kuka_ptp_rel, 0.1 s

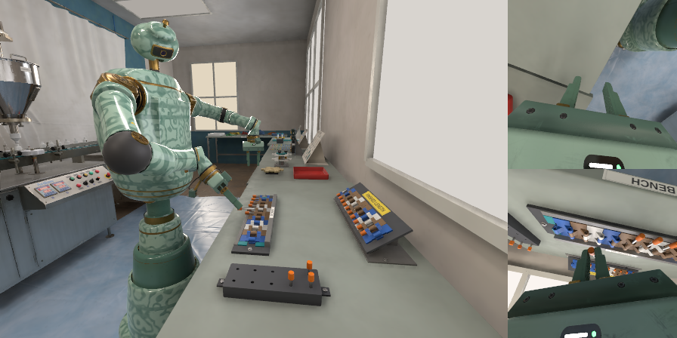R joints 56 49 -97 132 36 -105 103, 400 -194 84, 69 -8 -72, -24 91 -33, 10. L joints 68 71 -80 117 105 -97 -1, 377 339 119, -1 0 -100, -98 -21 0, 42. Torso joints 405. Base. Camera 555 -914 365, -14 97 -21, 99 14 -2

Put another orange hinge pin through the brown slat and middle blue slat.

R: PTP_REL {A1 -3.17, A2 -2.43, A3 0.27, A4 -2.00, A5 -3.51, A6 0.56, A7 6.08}
R: GRIP(0.5)
L: PTP_REL {A1 -0.06, A2 -0.07, A3 -0.02, A4 -0.08, A5 -0.07, A6 0.05, A7 -0.03}
